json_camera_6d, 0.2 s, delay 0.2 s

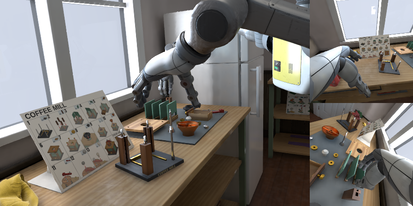R 75 -60 1630, 8 97 23, -62 22 -75, 39, tips 14 23 134, 26 79 136, 7 79 135, -11 43 71. L 33 -11 618, 15 71 69, 95 9 -31, 104, tips 9 10 133, 25 -112 135, 6 -113 135, -11 -113 131. Base. Camera 473, -8 -97 -23
{"right": {"position": [0.075, -0.060, 1.630], "rotation": [0.783, 0.082, -0.617, -0.617, 0.223, -0.754], "gripper": 0.039, "thumb": [0.014, 0.023, 0.134], "index": [0.026, 0.079, 0.136], "middle": [0.007, 0.079, 0.135], "ring": [-0.011, 0.043, 0.071]}, "left": {"position": [0.033, -0.011, 0.618], "rotation": [0.284, -0.696, 0.659, 0.947, 0.095, -0.308], "gripper": 0.104, "thumb": [0.009, 0.010, 0.133], "index": [0.025, -0.112, 0.135], "middle": [0.006, -0.113, 0.135], "ring": [-0.011, -0.113, 0.131]}, "base": [0.000, 0.000, 0.000]}

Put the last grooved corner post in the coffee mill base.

{"right": {"position": [0.084, -0.064, 1.688], "rotation": [0.864, 0.042, -0.502, -0.496, 0.240, -0.834], "gripper": 0.040, "thumb": [0.014, 0.023, 0.134], "index": [0.026, 0.079, 0.136], "middle": [0.007, 0.079, 0.135], "ring": [-0.011, 0.044, 0.071]}, "left": {"position": [0.033, -0.011, 0.618], "rotation": [0.284, -0.697, 0.658, 0.947, 0.094, -0.308], "gripper": 0.104, "thumb": [0.009, 0.010, 0.133], "index": [0.025, -0.112, 0.135], "middle": [0.007, -0.113, 0.135], "ring": [-0.011, -0.113, 0.131]}, "base": [0.000, 0.000, 0.000]}
